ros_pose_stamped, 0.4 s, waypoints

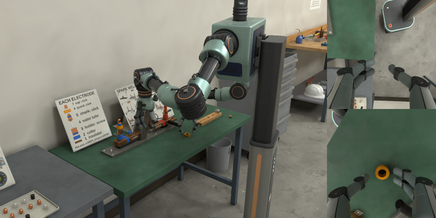R 389 -239 36, 0 0 -100, 87 50 0, 52, tips 0 -35 145, 12 34 147, -12 34 147. L 343 364 314, -1 -2 -100, -97 25 1, 29, tips 0 24 145, 12 -22 146, -12 -22 146. Base. Camera -341 1586 940, 41 -84 -36, -90 -44 -1
right_pose: {position: {x: 0.3891, y: -0.2386, z: 0.0361}, orientation: {x: 0.502, y: 0.865, z: -0.001, w: 0.000}}
right_gripper: {position: 0.0518}
right_thumb: {thumb_x: 0.0000, thumb_y: -0.0348, thumb_z: 0.1453}
right_index: {index_x: 0.0115, index_y: 0.0339, index_z: 0.1466}
right_middle: {middle_x: -0.0115, middle_y: 0.0344, middle_z: 0.1468}
left_pose: {position: {x: 0.3432, y: 0.3641, z: 0.3145}, orientation: {x: 0.612, y: -0.791, z: 0.004, w: 0.011}}
left_gripper: {position: 0.0291}
left_thumb: {thumb_x: 0.0000, thumb_y: 0.0239, thumb_z: 0.1451}
left_index: {index_x: 0.0115, index_y: -0.0223, index_z: 0.1465}
left_middle: {middle_x: -0.0115, middle_y: -0.0223, middle_z: 0.1463}
base: {forward: 0.0000, left: 0.0000, turn_left: 0.000}

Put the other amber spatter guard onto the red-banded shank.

right_pose: {position: {x: 0.3888, y: -0.2385, z: 0.0181}, orientation: {x: 0.502, y: 0.865, z: -0.002, w: 0.000}}
right_gripper: {position: 0.0520}
right_thumb: {thumb_x: 0.0000, thumb_y: -0.0350, thumb_z: 0.1453}
right_index: {index_x: 0.0115, index_y: 0.0338, index_z: 0.1467}
right_middle: {middle_x: -0.0115, middle_y: 0.0340, middle_z: 0.1468}
left_pose: {position: {x: 0.3433, y: 0.3641, z: 0.3145}, orientation: {x: 0.612, y: -0.791, z: 0.004, w: 0.012}}
left_gripper: {position: 0.0292}
left_thumb: {thumb_x: 0.0000, thumb_y: 0.0242, thumb_z: 0.1453}
left_index: {index_x: 0.0115, index_y: -0.0228, index_z: 0.1463}
left_middle: {middle_x: -0.0115, middle_y: -0.0224, middle_z: 0.1462}
base: {forward: 0.0001, left: 0.0001, turn_left: 0.000}
